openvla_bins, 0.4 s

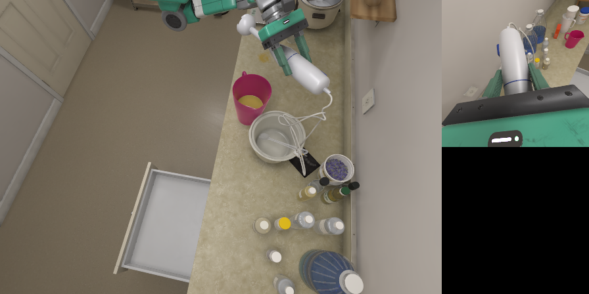R 200 -214 610, 46 85 24, -85 50 -16, 53. Base. Camera 2014, -4 -36 -93

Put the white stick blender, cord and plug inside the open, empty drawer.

56 156 127 130 139 157 100 128 128 128
